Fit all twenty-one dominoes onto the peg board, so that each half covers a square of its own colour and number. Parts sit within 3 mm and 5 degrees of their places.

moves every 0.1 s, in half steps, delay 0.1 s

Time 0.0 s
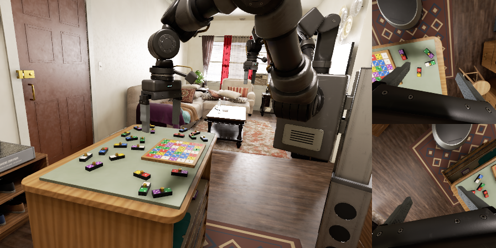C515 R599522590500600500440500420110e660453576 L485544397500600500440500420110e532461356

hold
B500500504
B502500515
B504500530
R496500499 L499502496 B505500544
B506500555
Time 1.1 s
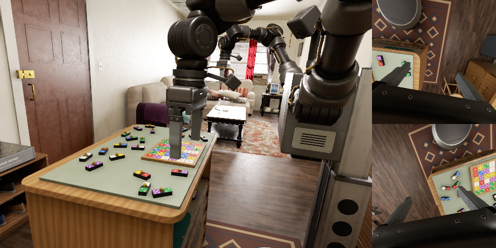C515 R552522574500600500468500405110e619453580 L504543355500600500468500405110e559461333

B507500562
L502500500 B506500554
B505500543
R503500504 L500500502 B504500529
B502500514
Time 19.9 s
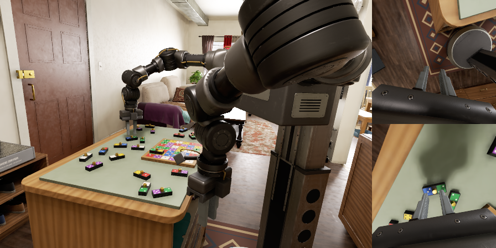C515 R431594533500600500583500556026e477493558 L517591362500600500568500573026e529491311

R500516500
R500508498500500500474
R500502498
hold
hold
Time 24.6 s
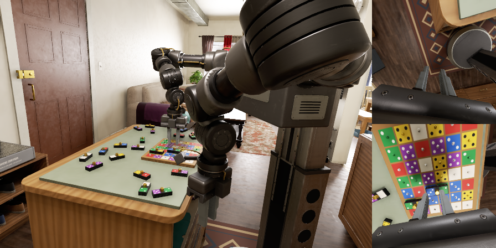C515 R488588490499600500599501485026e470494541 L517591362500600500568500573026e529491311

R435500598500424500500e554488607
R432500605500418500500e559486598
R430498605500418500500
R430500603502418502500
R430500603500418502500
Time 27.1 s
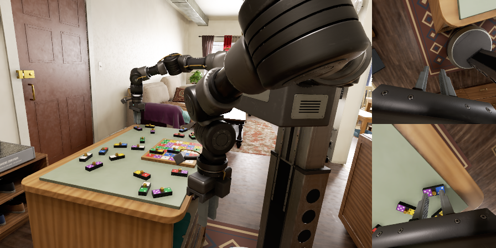C515 R428591583500600500430500572026e484499567 L517591362500600500568500573026e529491311

R509532507
R502522502
R500516500
R500508498500500500474
R502504500
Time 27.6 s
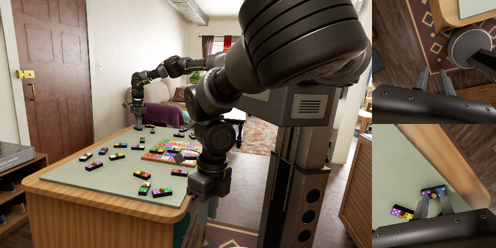C515 R429597584500600500430500572026e484502567 L517591362500600500568500573026e529491311

hold
hold
hold
hold
R500496500
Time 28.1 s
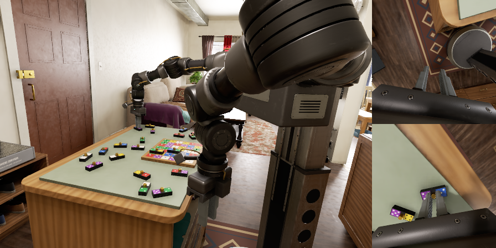C515 R429598584500600500430500572010e484503567 L517591362500600500568500573026e529491311

R500478500
R500458498
R505444493500502500500
R512442484500504500500
R524454460500510498500
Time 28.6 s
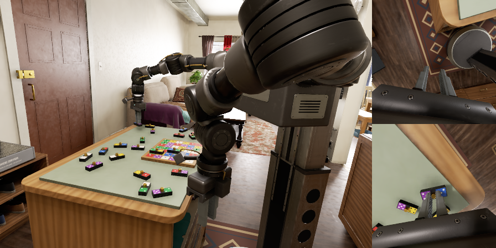C515 R430589583499600500431499572010e486498570 L517591362500600500568500573026e529491311

R537468433500518498500
R550482411500524500500
R558494399500526500500
R561498392500528500500
R563500390498530498500
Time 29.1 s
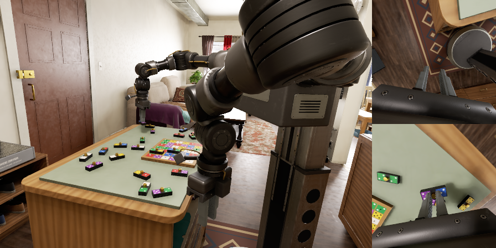C515 R441583562499600501445499584010e495493579 L517591362500600500568500573026e529491311

R562502388498530498500e497500496
R563502390498530498500e488498488
R563502392500528498500e476500480
R565500390500528498500e466490465
R563502390498530498500e458486452
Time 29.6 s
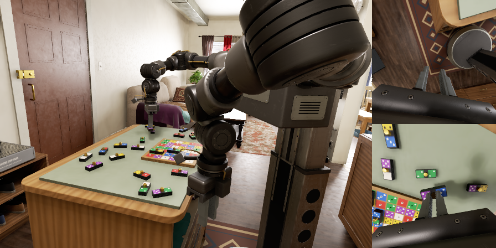C515 R457583534499600501469499595010e493493578 L517591362500600500568500573026e529491311

R563502390498530498500e455494447
R564502388500530498500e443494428
R563502392500528498500e441488417
R563498390500528498500e438482399
R563502392500530498500
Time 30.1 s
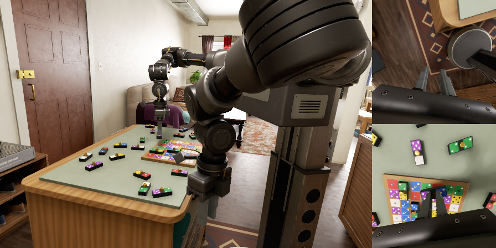C515 R473583505500600500495500600010e480490562 L517591362500600500568500573026e529491311

R561500392500530500500
R561502394500530500500
R555504406498526500500
R546510421498522498500e479508398
R530514446500516498500e487496423
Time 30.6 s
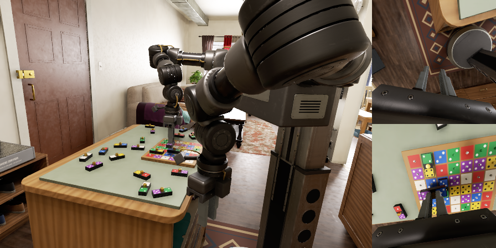C515 R488584478500600500520500598010e467491531 L517591362500600500568500573026e529491311

R517514469500510500500e493488446
R508508487e497488472
Re499492492
hold
R500500502
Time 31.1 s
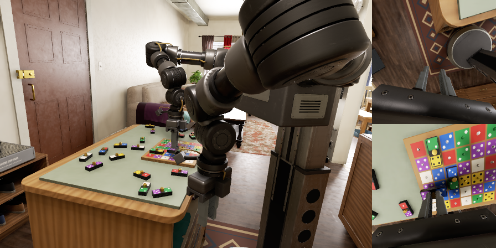C515 R492586472500600500526500597010e465489518 L517591362500600500568500573026e529491311

R500504502
R503518504
R503534506
R503534506
R500526502
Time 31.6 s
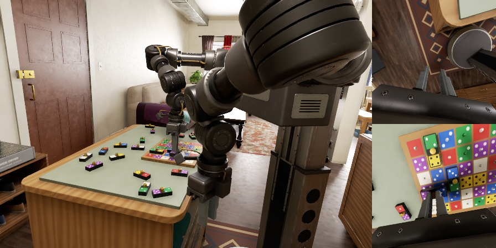C515 R492591473500600500526500597010e465493518 L517591362500600500568500573026e529491311

R500516500
R502512500500500500516
R500506500
hold
hold
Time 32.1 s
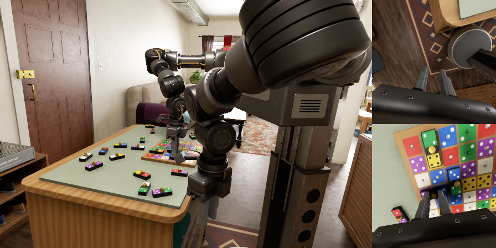C515 R492595473500600500526500597026e465497518 L517591362500600500568500573026e529491311

R500498500
R500484500
R500468500
R497468507500502500500
R493476519500506500500
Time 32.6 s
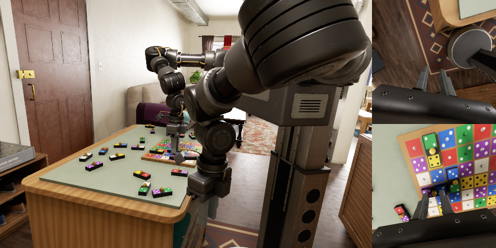C515 R492590473500600500526500597026e465494518 L517591362500600500568500573026e529491311

R484486547500516500500
R472496576500526500500
R462500600500534500500
R455500617500538500500e545492638
R453500621500542500500e558488638
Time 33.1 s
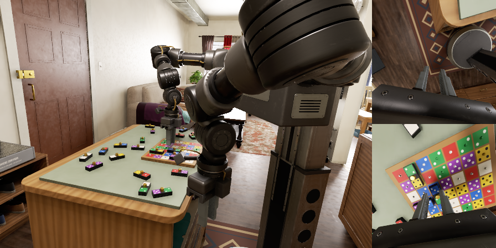C515 R485588490500600500546500589026e469491538 L517591362500600500568500573026e529491311

R456500623500542500500
R453498621500542500500
R454500623500542500500
R453500621500542500500
R453500621502542500500e569498574
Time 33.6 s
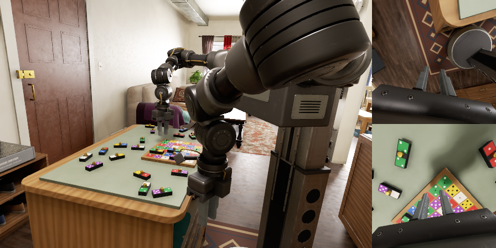C515 R473588523500600499576500565026e487490572 L517591362500600500568500573026e529491311

R453498619502542502500
R451498622502542502500
R453500621502542500500
R453500621500542500500
R453500621500542502500
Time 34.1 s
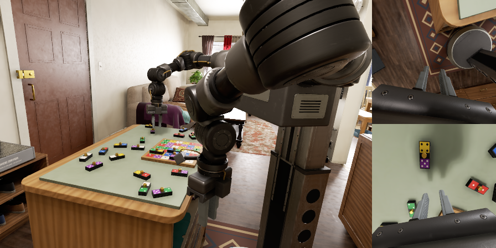C515 R461588555501600500595499531026e504492587 L517591362500600500568500573026e529491311

R451500622502542502500e509498507
R451500620502540500500
R452500615502540500500
R457506607502538502500
R464512585502530502500
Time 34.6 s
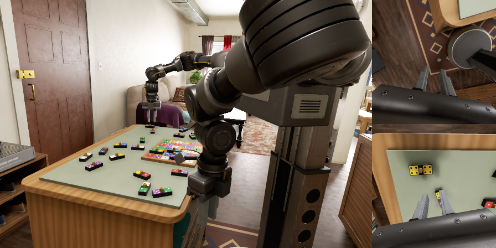C515 R449588587501600499600499494026e505493588 L517591362500600500568500573026e529491311

R475514559502520502500
R485512533502512500500
R492508513
hold
hold
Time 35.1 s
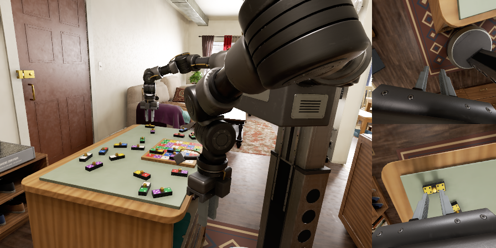C515 R445591599500600500598500480026e499496583 L517591362500600500568500573026e529491311

hold
R502514500
R504528497
R504532497
R500524498
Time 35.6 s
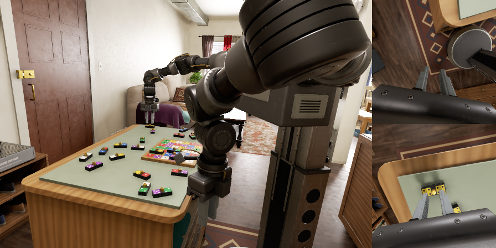C515 R445595599500600500598500480026e498498583 L517591362500600500568500573026e529491311

R500514500
R500508500500502502474
hold
R500500500500500500500
hold
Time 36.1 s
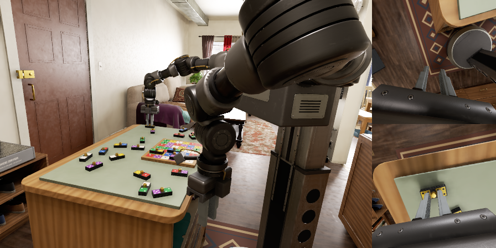C515 R445598599500600500598500480012e498500582 L517591362500600500568500573026e529491311

R500500500
hold
R500496500
R500478500
R502458498
R503446491500498500500
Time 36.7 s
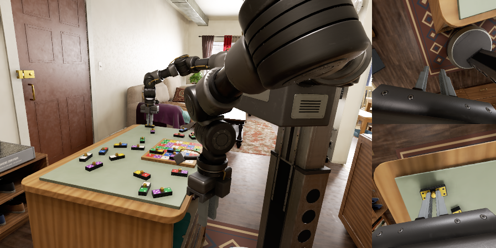C515 R445596599500600500598500480010e498499582 L517591362500600500568500573026e529491311

R507442481500492500500
R513452455500482500500
R523466429500472500500
R529482404500464498500
R532494389500458498500
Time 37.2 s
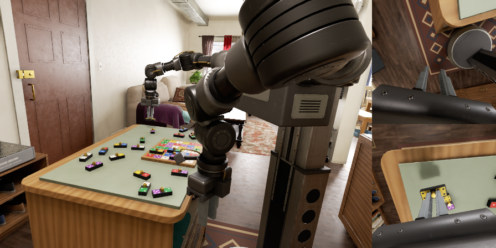C515 R448584590499600501600501492010e505492588 L517591362500600500568500573026e529491311

R535500383498454498500
R535500381498454500500
R537502380498456500500e484494487
R537502380500454498500e468488477
R535500381500454498500
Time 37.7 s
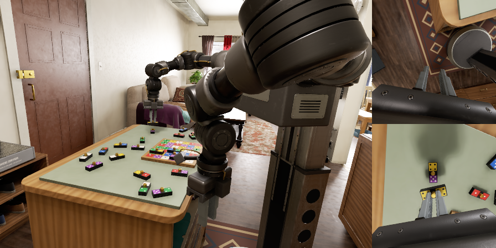C515 R456583560499600501595501532010e505491588 L517591362500600500568500573026e529491311

R534500379498454498500
R536502378498454498500
R537502382500454498500e440494443
R537500380500454498500e434492430
R535500381500454500500e432492418
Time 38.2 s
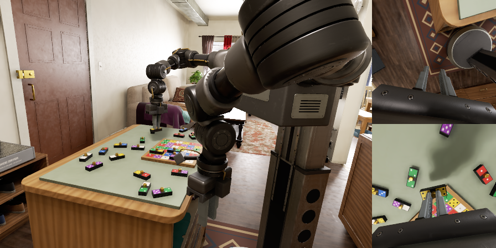C515 R465583528500600501574500568010e492490576 L517591362500600500568500573026e529491311

R535500383498456500500e435490412
R535500383498456498500e437494403
R535500383500454498500
R535500383500454500500
R535500381500454500500
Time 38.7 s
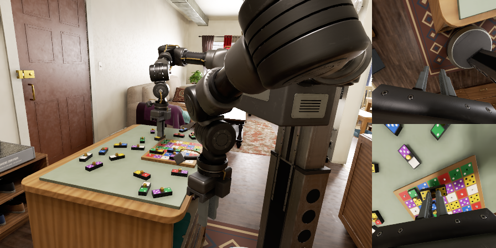C515 R474583497500600500540500592010e474488551 L517591362500600500568500573026e529491311

R535500383500454500500e462498372
R535498383498454500500e474494368
R535500385498456500500
R532504397500462498500
R526510415500468498500
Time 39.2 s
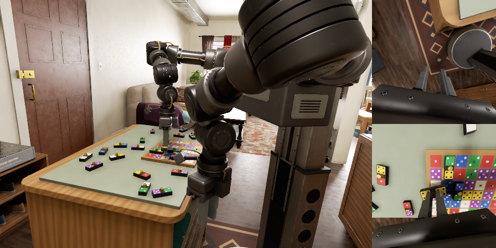C515 R483583466499600500499500600010e465488517 L517591362500600500568500573026e529491311

R517514442498478500500
R511514468498486500500
R504508485
hold
hold
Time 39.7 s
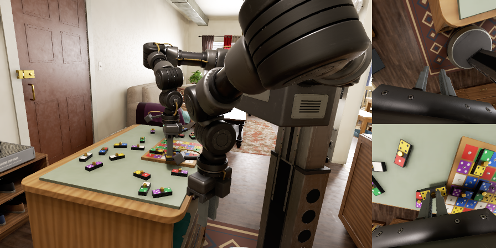C515 R487586452500600500480500598010e465491502 L517591362500600500568500573026e529491311

hold
B500500496
B500500486
R500500502 B500500470
L499498504 B500500455
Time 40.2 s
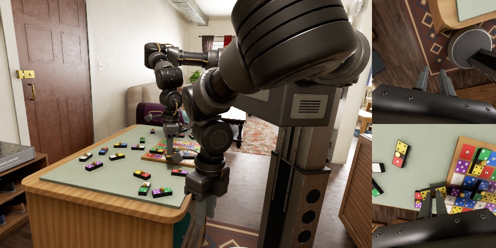C515 R488586454500600500483500599010e466491504 L515591364500600500570500572026e527491312

R499500506 B500500442
L497498505 B500500435
B500500431
B500500429
R502500500 B500500432
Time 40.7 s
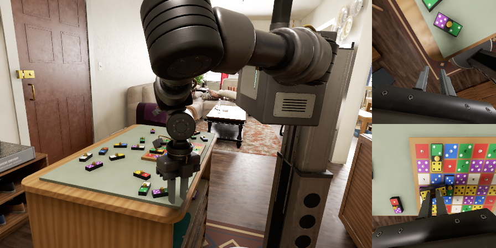C515 R491586479500600500506500600010e480491530 L497591384500600500584500554026e498491329

B500500439
B499500449
B499500462
R501498496 B500500477
L503500495
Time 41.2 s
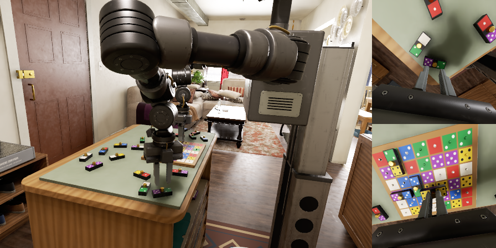C515 R499587498500600500525500597010e499492551 L486591404500600500593500536026e475491352

L501502496
R498500498
hold
hold
hold
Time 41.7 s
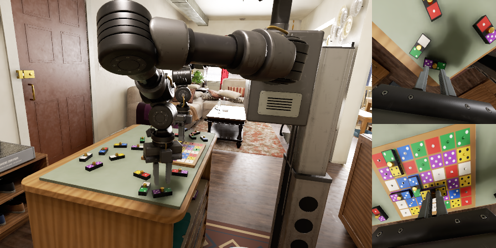C515 R498586498500600500526500597010e500492552 L486591404500600500593500536026e473491353

hold
hold
R504518501 L501514504
R509536505 L499526508
R507536505 L499528508
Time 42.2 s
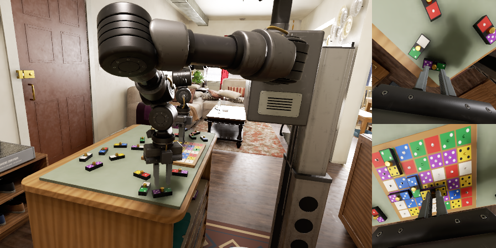C515 R499589498500600500526500597010e500493552 L486593404500600500593500536026e473492353

R503524504 L501522504
R500516500 L500514500
R500512498500502500516 L500508498500498502474
hold
L500502500500500500500
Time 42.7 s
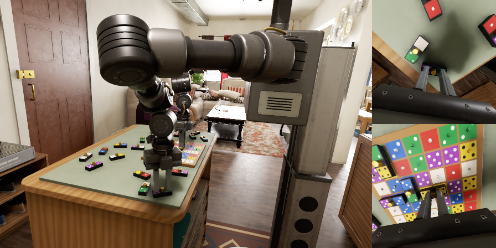C515 R500595498500600500526500596022e500498553 L486598405500600500593500537026e473496355

R500500502 L500500502
hold
hold
R500496500 L500496500
R500484500 L500478500
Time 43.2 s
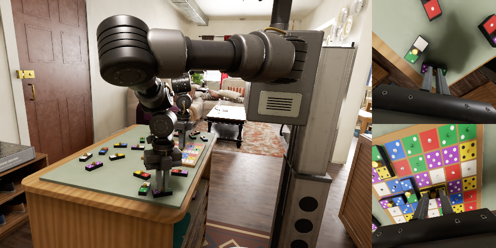C515 R500595499500600500527500596026e500499553 L486598405500600500593500536009e473497355

R502470500 L500458500
R505468503500506500500 L501446508500494500500
R508474511500516500500 L501444520500484500500
R517486528500538500500 L500454549500462500500e483456556
R525496542500562500500 L499470579500440500500
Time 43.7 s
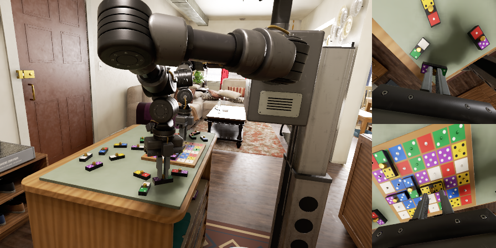C515 R501588500500600500535500594026e501494554 L486586408500600500590500544009e472489356

R534502557500584500500 L498484608500420498500
R541502566500600500500e530502560 L498494624500404498500
R544500568500606500500e535498563 L501500630500398500500
R546498567500608500500e541498566 L501500630500398502500
R546500567500606498500e546500567 L501500628500398502500
